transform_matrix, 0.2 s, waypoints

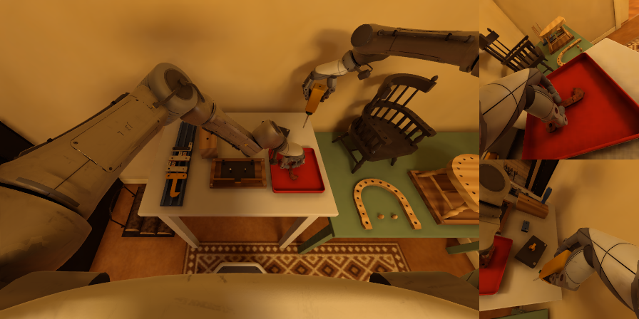R 739 -290 223, 4 -2 -100, 43 90 0, 36, tips 14 23 134, 25 75 136, 7 76 136, -10 76 131. L 553 -212 15, 0 -4 -100, -11 99 -4, 2, tips 18 -38 123, 19 -63 125, 7 -49 68, -11 -47 60. Base. Head 0 55. Camera 131 -2 680, 57 0 -82, 0 -100 0
right matrix: -0.901 0.432 0.035 0.739 0.432 0.902 -0.018 -0.290 -0.040 -0.001 -0.999 0.223; gripper: 0.036; thumb: 0.014 0.023 0.134; index: 0.025 0.075 0.136; middle: 0.007 0.076 0.136; ring: -0.010 0.076 0.131
left matrix: -0.994 -0.110 0.001 0.553 -0.110 0.993 -0.040 -0.212 0.003 -0.040 -0.999 0.015; gripper: 0.002; thumb: 0.018 -0.038 0.123; index: 0.019 -0.063 0.125; middle: 0.007 -0.049 0.068; ring: -0.011 -0.047 0.060
base: 0.000 0.000 0.000
head: 0.000 0.959

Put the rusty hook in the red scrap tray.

right matrix: -0.901 0.433 0.036 0.739 0.432 0.901 -0.018 -0.291 -0.040 0.000 -0.999 0.224; gripper: 0.021; thumb: 0.017 0.062 0.120; index: 0.023 0.054 0.129; middle: 0.006 0.063 0.131; ring: -0.010 0.070 0.130
left matrix: -0.994 -0.110 0.005 0.553 -0.111 0.993 -0.040 -0.213 -0.001 -0.040 -0.999 0.010; gripper: 0.000; thumb: 0.019 -0.052 0.117; index: 0.022 -0.048 0.117; ring: -0.011 -0.046 0.061
